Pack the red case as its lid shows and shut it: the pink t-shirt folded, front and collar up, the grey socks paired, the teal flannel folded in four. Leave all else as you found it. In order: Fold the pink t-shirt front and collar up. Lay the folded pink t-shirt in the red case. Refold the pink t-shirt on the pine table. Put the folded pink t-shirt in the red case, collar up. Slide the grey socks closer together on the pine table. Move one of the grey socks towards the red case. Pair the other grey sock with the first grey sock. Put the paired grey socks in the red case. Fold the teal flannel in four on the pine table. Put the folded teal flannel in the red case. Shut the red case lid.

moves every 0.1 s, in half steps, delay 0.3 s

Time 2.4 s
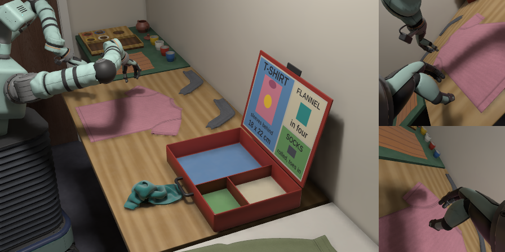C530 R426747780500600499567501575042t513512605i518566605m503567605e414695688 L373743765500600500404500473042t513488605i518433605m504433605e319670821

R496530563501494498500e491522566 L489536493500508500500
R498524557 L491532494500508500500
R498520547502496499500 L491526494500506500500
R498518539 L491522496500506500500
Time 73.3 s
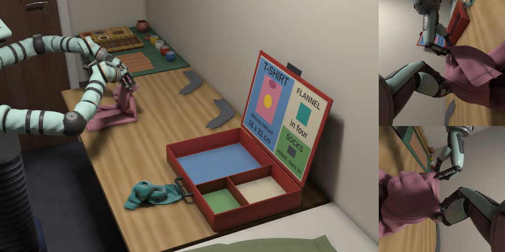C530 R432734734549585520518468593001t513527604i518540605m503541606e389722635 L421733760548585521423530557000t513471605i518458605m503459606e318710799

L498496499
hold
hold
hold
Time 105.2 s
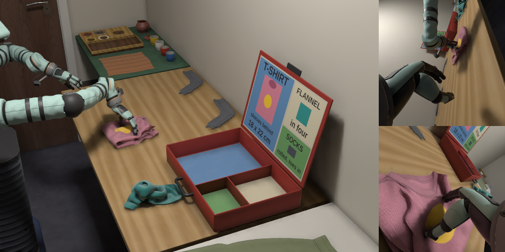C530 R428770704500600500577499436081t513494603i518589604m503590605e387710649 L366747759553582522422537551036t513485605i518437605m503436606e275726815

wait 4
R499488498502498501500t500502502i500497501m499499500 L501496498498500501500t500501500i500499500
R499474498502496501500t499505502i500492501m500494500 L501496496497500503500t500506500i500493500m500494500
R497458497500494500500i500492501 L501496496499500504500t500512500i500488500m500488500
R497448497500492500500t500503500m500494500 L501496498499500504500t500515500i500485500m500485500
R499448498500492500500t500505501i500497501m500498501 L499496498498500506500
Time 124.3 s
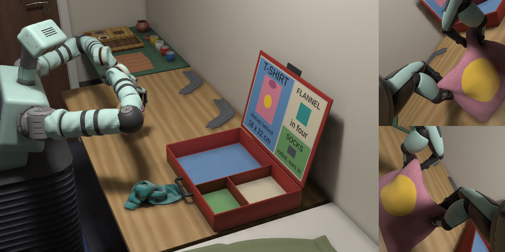C530 R445736695500600500571500570009t513517604i518538604m503539606e445699606 L433736722500600500400500491006t513480604i518461604m503460606e372702784

R529474509500502500500 L529474514501502498500
R538478514 L537478518
R545478516500502500500 L544480520
R551480519501502498500 L550480521500502500500
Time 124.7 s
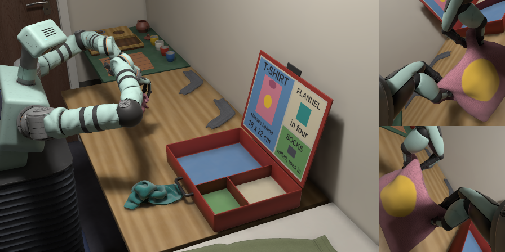C530 R450728697500600500572500569009t512517604i518538604m503539606e445696608 L438728724500600500400500492006t513480604i518461604m503460606e373700782

R555482520501502498500 L554480524
R557482521 L556482525
R557482521501502498500 L556482525502502499500e527516476
R553484520 L554484524
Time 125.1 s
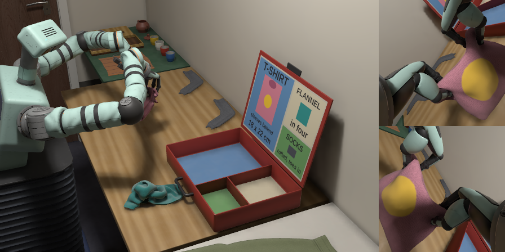C530 R460725701500600500573500568009t512517604i518538604m503539606e445697613 L449725728499600499400499494006t513480604i518461604m503460606e377701779

R551486519501502498500 L550486523
R545488518 L543488519501500496500
R536488513 L535490517
R525490508501502498500 L524490512501502498500
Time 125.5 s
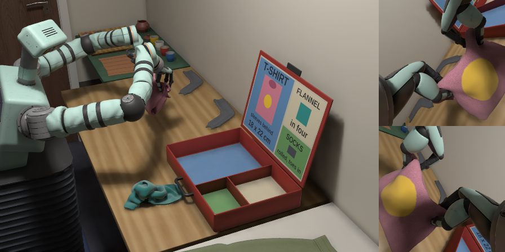C530 R473722706499600500574501567009t512517604i518538604m503539606e445698620 L461722733499600500400499495006t513480604i518461604m503460606e382702774

R515492504 L514492508
R506494500
L499494502
R499496498
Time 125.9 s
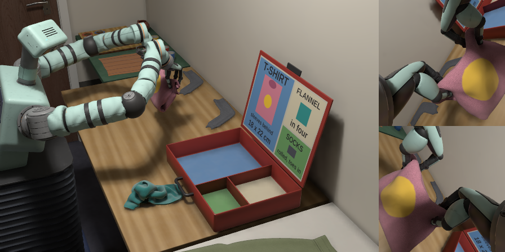C530 R480721710499600500575501567009t512517604i518538604m503539606e445698625 L469721737499600500400499496006t513480604i518461604m503460606e385702771

hold
hold
hold
hold
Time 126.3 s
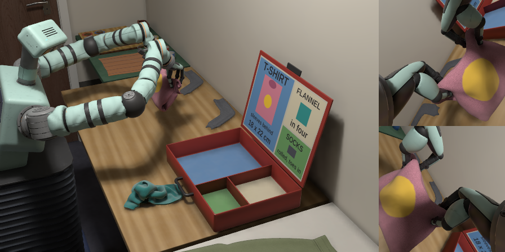C530 R481721710500600500575500566009t512517604i518538604m503539606e445698625 L469721737500600500400500496006t513480604i518461604m503460606e385702770

hold
B500498500
B500491500
B500481500
B500471500
B500462500
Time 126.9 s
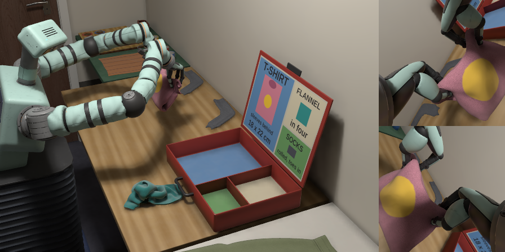C530 R481721709500600500575500566009t512517604i518538604m503539606e446698624 L470721736500600500400500496006t513480604i518461604m503460606e386702769

B500454500
B500447499
B500441499
B500437500
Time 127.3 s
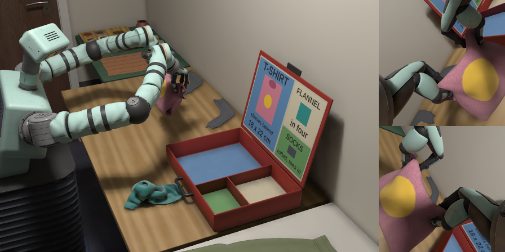C530 R488721694500600500575500566009t512517604i518538604m503539606e452698608 L476721721500600500400500496006t513480604i518461604m503460606e392702754

B500435500
B500434500
B500434500
B500436499
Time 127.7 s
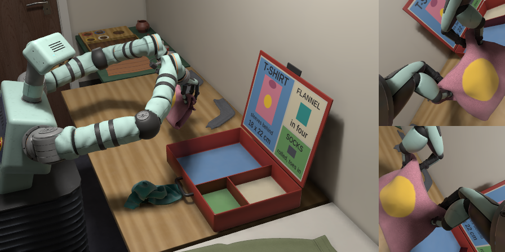C530 R498721668500600500575500566009t512517604i518538604m503539606e462698583 L487721695500600500400500496006t513480604i518461604m503460606e403702729

B500439499
B500444500
B500451500
B500459500
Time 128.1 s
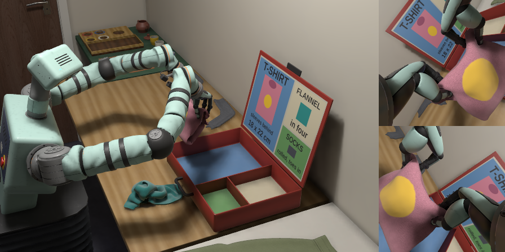C530 R509721641500600500575500566009t512517604i518538604m503539606e473698557 L498721668500600500400500496006t513480604i518461605m503460606e414702702

B500468500
B500477499
B500487500
hold
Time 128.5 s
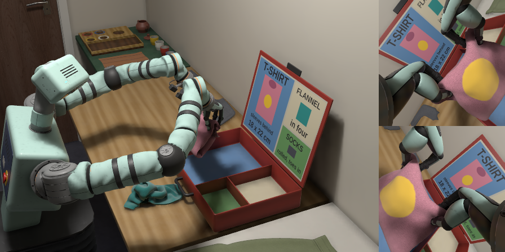C530 R517721624500600500575500566009t512517604i518538604m503539606e480698540 L505721651500600500400500496006t513480604i518461605m503460606e421702685

hold
hold
hold
hold
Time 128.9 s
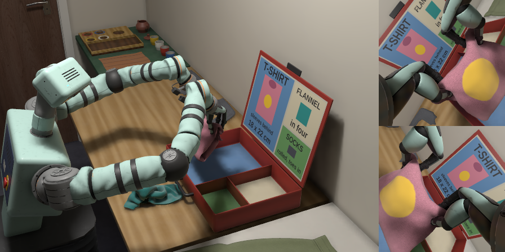C530 R518721621500600500575500566009t512517604i518538604m503539606e482698537 L506721648500600500400500496006t513480604i518461605m503460606e422702682

R499504496 L499504498
R498514499 L498514499
R500524500 L499524502
R502534499 L502534501
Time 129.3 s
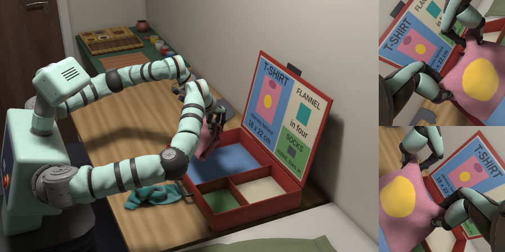C530 R518721621500600500575500566009t512517604i518538604m503539606e482698537 L507721648500600500400500496006t513480604i518461605m503460606e422703682

R503544497 L502542501
R503550497 L502548501
R505550497 L504552501
R504550499 L504552501
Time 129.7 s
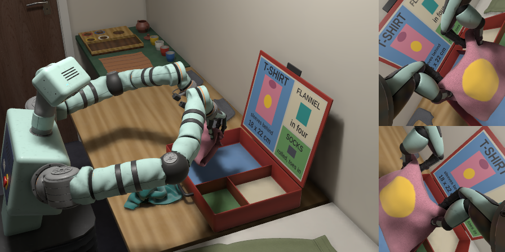C530 R518730622500600500575500566009t512517604i518538604m503539606e482703536 L507729648500600500400500496006t513480604i518461604m503460606e422707683

R504548499 L503548503
R504542499 L503542503
R506536500 L503536503
R506534500 L505532503
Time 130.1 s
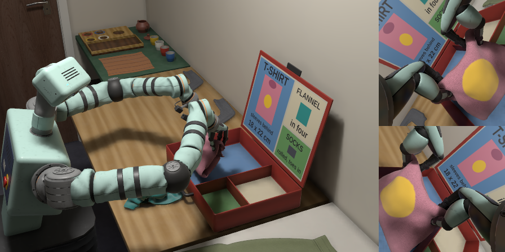C530 R520741622500600500575500566009t512517604i518538604m503539606e483709535 L509741649500600500400500496006t513480604i518461605m503460606e422714683

R508532502 L507532504
R510532503 L507534504
R510534503 L509534506
R510534503 L511532507
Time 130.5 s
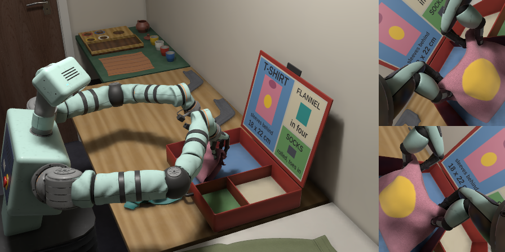C530 R522750622500600500575500566009t512517604i518538604m503539606e483714536 L511750649500600500400500496006t513480604i518461605m503460606e422719682

R510532503 L511530507
R512530503 L509530506
R512528501 L509528506
R510526503 L509526504
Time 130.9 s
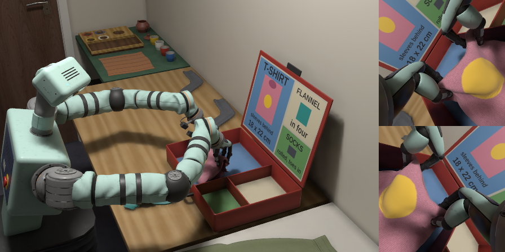C530 R524758624500600500575500566009t512517604i518538604m503539606e482719538 L513758650500600500400500496006t513480604i518461605m503460606e423723681

R510524503 L509524504
R510520501 L507522506
R508516502 L505518505
R506514502 L505514503
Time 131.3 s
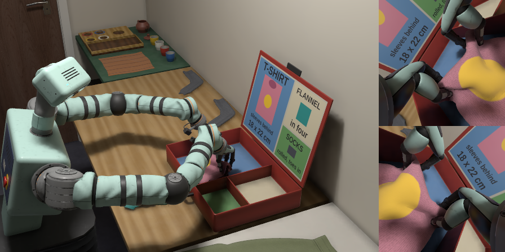C530 R527765625500600500575500566009t512517604i518538604m503539606e481722540 L516764651500600500400500496006t513479604i518461605m503460606e424726678

R504510499 L503508503
R502508499 L501506502
hold
hold
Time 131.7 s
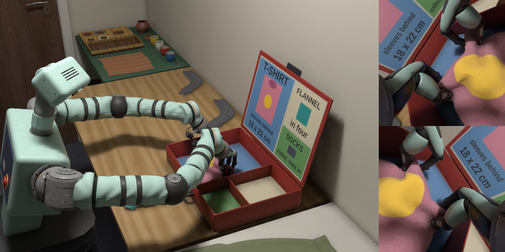C530 R529767625500600500575500566009t512517604i518538604m503539606e481724542 L517768652500600500400500496006t513479604i518461605m503460606e424728677

hold
R502504499t505537486i497481488m501490493 L501502502t504463484i496520488m501511493
R504504499t502516498i500504501m500512501 L503502503t501485498i500497501m500489501
R506504502t501489502i501534504m500531502 L504502501t500515502i500467503m500470502
R506504502502500501500t501480501i501542501m500538500 L504502499t499526500i501460500m500463499
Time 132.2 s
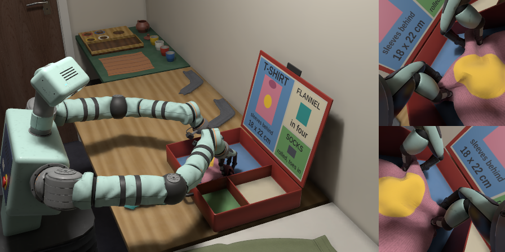C530 R529768626500600500575500566010t512517604i518538604m503539606e481724542 L518768652500600500400500496006t513479604i518461605m503460606e425728676

R504502501t500474499i498538496m500531497 L504502499t499530498i498462497m500467498
R499500502t500477496i499518496m500518497 L502498499t500524496i498475495m500478496
R498496501t500483495i499505498m500507498 L501494498t501516495i499492498m500492498
R498494501t501489496m500502500 L501492498t501507497i500501500
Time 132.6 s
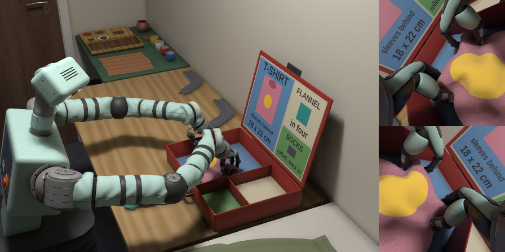C530 R530769626499600500575500566054t513506606i519574608m503572608e481724543 L519769653500600500400500496054t512495606i519428607m503428607e425728676

R499496502 L502494499t500496501i500504501m500502501
R501496502t500498500 L502496501t500493503i500503501
R501496502t500501501 L502496501t500493502
R501496502t500504502 L502496499
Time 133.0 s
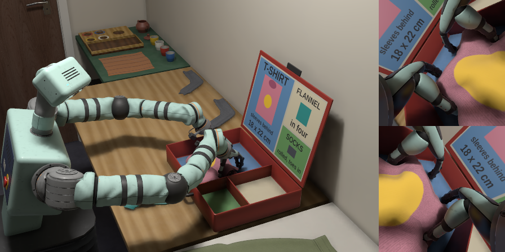C530 R531769627499600500575500566081t513487602i518584605m503584605e480724544 L520769653500600500400500496081t513513602i517414605m503415605e426728675

Rt500506502
R500498500t500506502 L501498498t500499500
R501498502t500506502 L502498499
R501496502t500506502 L502498501
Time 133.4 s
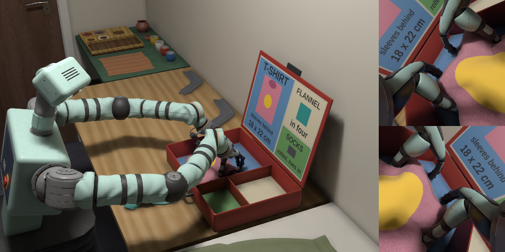C530 R532769628499600500575500566081t513487602i518584605m503584605e480724545 L521769653500600500400500496077t513506604i517416605m503416606e427727674

R499496502t500506501 L502496501
R499498502t500505501 L502496501
R501498502t500504500
R501496502 L501498498
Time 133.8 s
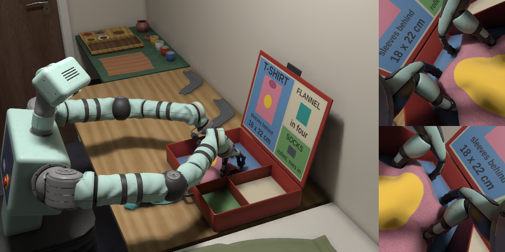C530 R532769628499600500575500566079t513493604i518584605m503584605e480724547 L522769653500600500400500496076t513505604i517416605m503416606e427727672

R502496501 L502498499
R502498501 L502496499
R499498502 L502496499
R499498502
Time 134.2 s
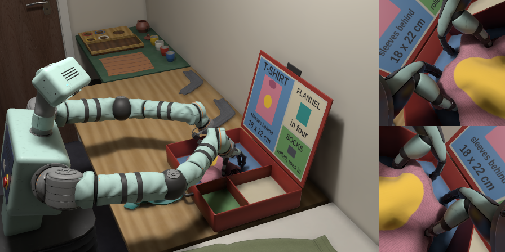C530 R533769629499600500575500566076t513496604i518584605m503584605e479724548 L523769653500600500400500496076t513505604i517416605m503416606e428727671

Rt499501501 L498496499
L498496499t500499501
hold
hold
